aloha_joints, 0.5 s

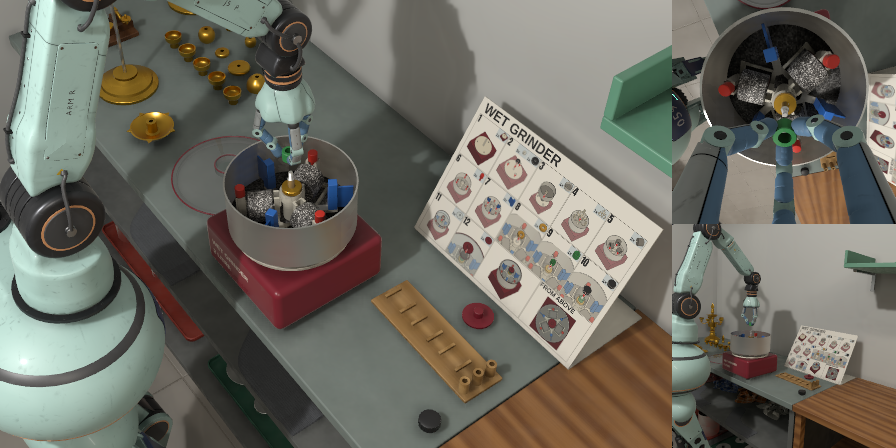R joints 2 8 120 -1 47 44, 388 -18 299, 1 -1 -100, 69 -72 1, 18, tips 0 -16 146, 15 9 146, -15 9 146. Torso joints 312. Base. Camera -258 -1009 1365, 41 55 -73, 80 -60 0
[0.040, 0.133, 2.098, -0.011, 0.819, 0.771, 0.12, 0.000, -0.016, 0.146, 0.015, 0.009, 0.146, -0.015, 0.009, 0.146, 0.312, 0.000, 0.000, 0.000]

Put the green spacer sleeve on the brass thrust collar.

[0.042, 0.171, 2.119, -0.010, 0.760, 0.770, 0.02, 0.000, -0.004, 0.141, 0.000, 0.000, 0.138, 0.000, 0.000, 0.138, 0.312, 0.000, 0.000, 0.000]
